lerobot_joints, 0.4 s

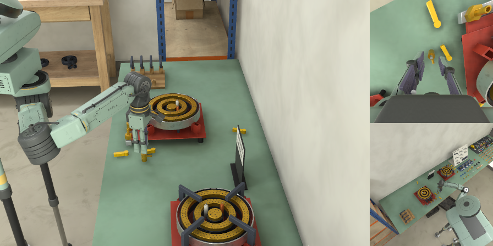R joints 64 100 -74 121 106 -98 -116, 623 -17 71, 0 0 -100, 9 100 0, 34. Torso joints 618. Base. Camera 1027 -1223 1005, -17 81 -56, 98 19 -1
{"j1.pos": 64.4, "j2.pos": 99.6, "j3.pos": -74.5, "j4.pos": 120.7, "j5.pos": 106.2, "j6.pos": -97.9, "j7.pos": -116.2, "grip.pos": 28, "t1.pos": 618.1, "forward.pos": 0.0, "left.pos": 0.0, "turn_left.pos": 0.0}

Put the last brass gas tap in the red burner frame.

{"j1.pos": 64.3, "j2.pos": 99.5, "j3.pos": -74.9, "j4.pos": 121.0, "j5.pos": 105.8, "j6.pos": -97.6, "j7.pos": -115.5, "grip.pos": 28, "t1.pos": 618.1, "forward.pos": 0.1, "left.pos": 0.1, "turn_left.pos": 0.0}
